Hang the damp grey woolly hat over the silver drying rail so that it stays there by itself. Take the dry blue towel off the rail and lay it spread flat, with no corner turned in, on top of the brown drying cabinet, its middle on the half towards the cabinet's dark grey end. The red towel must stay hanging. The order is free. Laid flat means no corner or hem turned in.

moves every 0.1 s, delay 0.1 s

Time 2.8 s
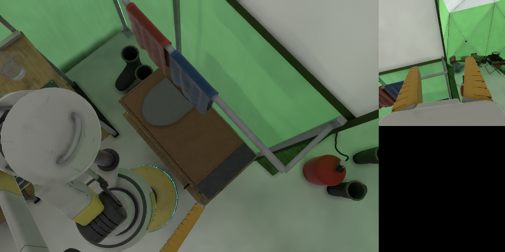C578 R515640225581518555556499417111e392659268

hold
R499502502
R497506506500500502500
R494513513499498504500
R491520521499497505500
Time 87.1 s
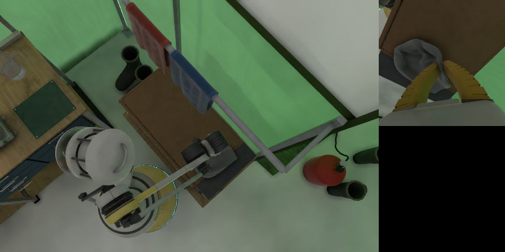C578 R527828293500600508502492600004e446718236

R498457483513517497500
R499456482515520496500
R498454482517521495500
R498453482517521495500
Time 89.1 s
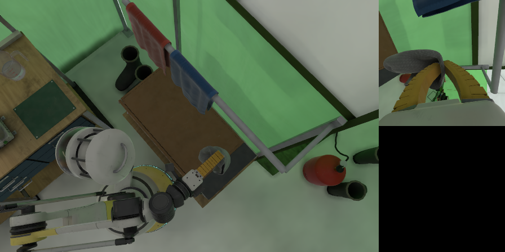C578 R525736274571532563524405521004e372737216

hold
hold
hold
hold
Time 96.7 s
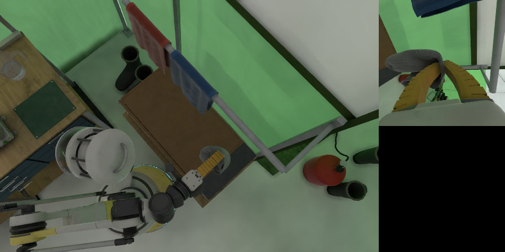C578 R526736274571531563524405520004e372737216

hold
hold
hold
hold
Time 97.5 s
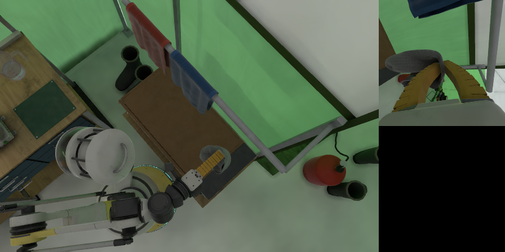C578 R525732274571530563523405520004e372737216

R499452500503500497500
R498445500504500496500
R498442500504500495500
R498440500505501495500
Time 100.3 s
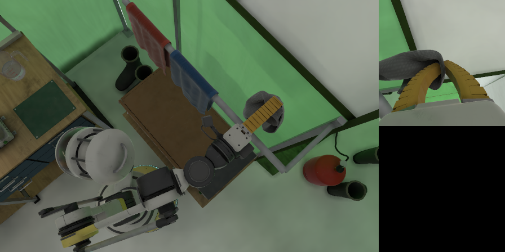C578 R554669299575502566502400501004e417717220

R491534492496500505500
R488529489497500504500
R484522486497500503500
R482518484
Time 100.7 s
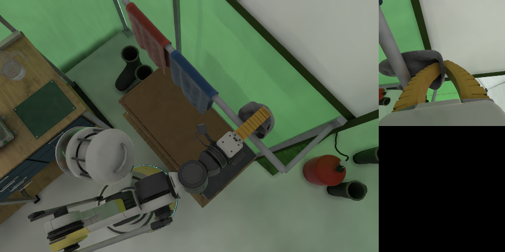C578 R550683296575509566507400506004e409719217

R481515483500500501500
R481513484502500499500
R482512484504500497500
R482511484505500495500
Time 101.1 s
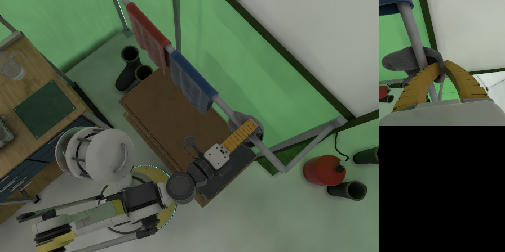C578 R542689289575509566507400506004e398722214

R484511485507500493500
R486512487507500492500
R489514491507500491500
R491516493508500491500
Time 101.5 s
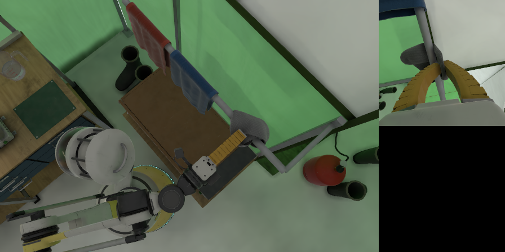C578 R536694283575495566496400496004e386728213

R493518494509500491500
R495519495509500490500
R495518496508501490500
R496515497507501492500
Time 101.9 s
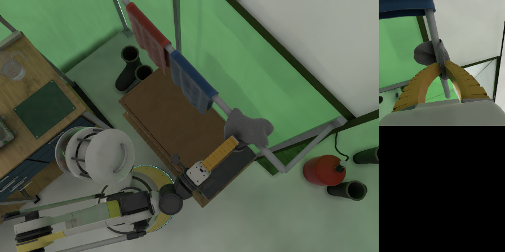C578 R533701281572476564482403484004e379732212

R497511497505501495500
R499507498503500497500
hold
R500501500
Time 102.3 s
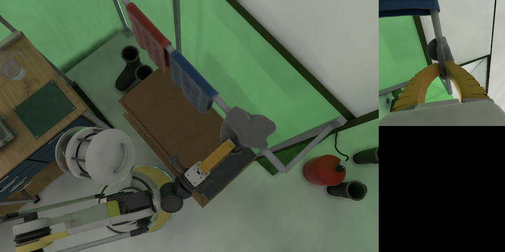C578 R532705280571466562475406477004e378733211

R500500500500500500500
R500500500
hold
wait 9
R500502500501500498500
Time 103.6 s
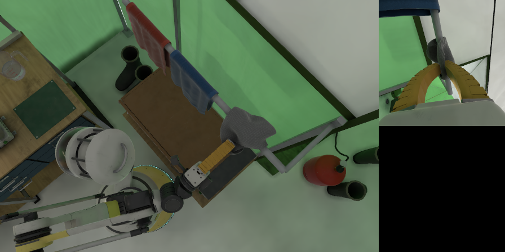C578 R532705280571466562475406478004e378733211

R500504500502500497500
R501507501505500495500
R501510501506500493500
R501512501507500492500
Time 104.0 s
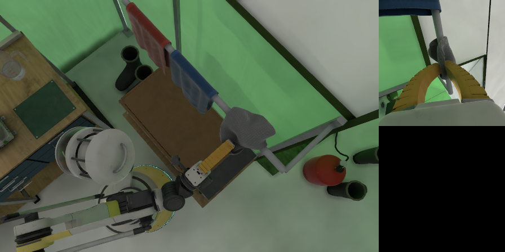C578 R532707280569459560469409473004e379732211

R501512501507500492500
R501512501507500492500
R502511501506500493500
R502511502506500493500
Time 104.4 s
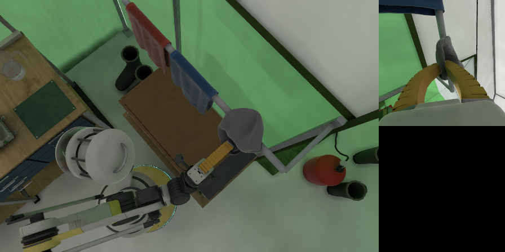C578 R532712280563446555459416464003e386728211

R502510502505500494500
R503510502505500494500
R502509501505500495500
R501506501504500496500
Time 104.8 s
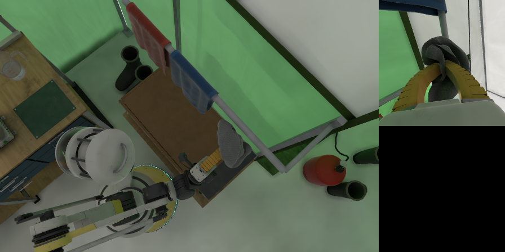C578 R533717281558436551452423458003e396723213

R500504501
R500502501501500499500
hold
hold
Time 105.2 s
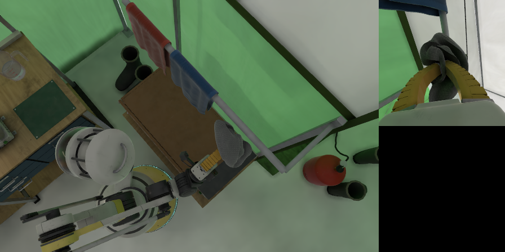C578 R533718281556433549449426456003e402721215

hold
hold
hold
hold
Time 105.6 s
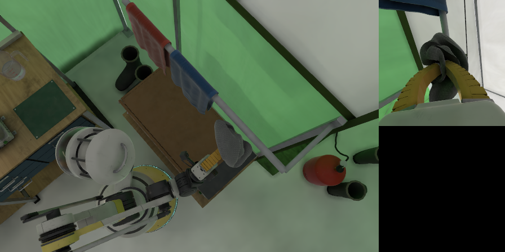C578 R533718281556433549449426456003e402721215

hold
hold
hold
hold
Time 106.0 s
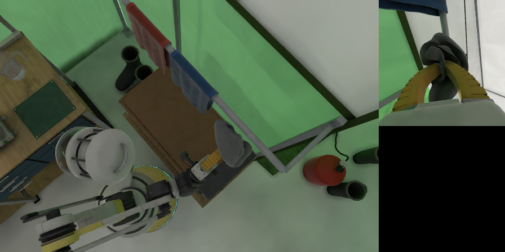C578 R533718281556433549449426456003e402721215

hold
hold
R499501499498499502500
R498503498496499504500
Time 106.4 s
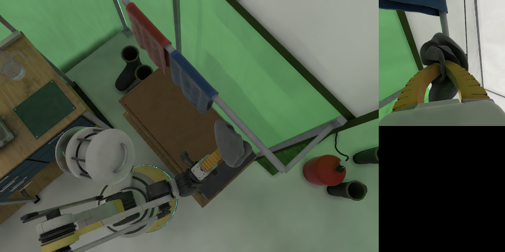C578 R533718281556433549449426456003e402721215

R495506496492499507500
R493509495489499511500
R492511493486499514500
R491512492485499516500
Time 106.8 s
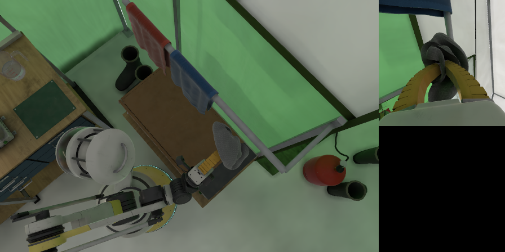C578 R531721280562447557460415465003e391725213

R493512493485499516500
R494511495486498514500
R496509497485496514500
R497508498485494515500
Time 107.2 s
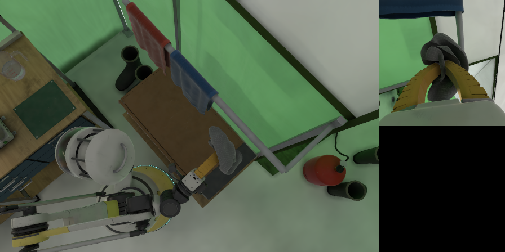C578 R528726277569474567480403484004e374735216

R498508499485494518500
R498508499484494520500
R498508499484495522500
R497509498483496524500
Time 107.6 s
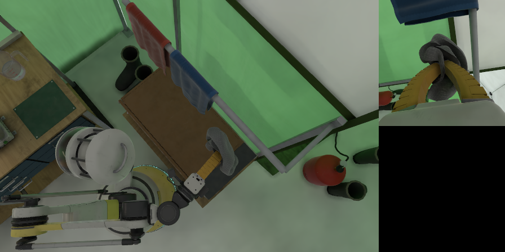C578 R527729276566508575506400505004e373735222

R497508498482497526500
R497508497481498526500
R497508497479499525500
R497509497477500525500
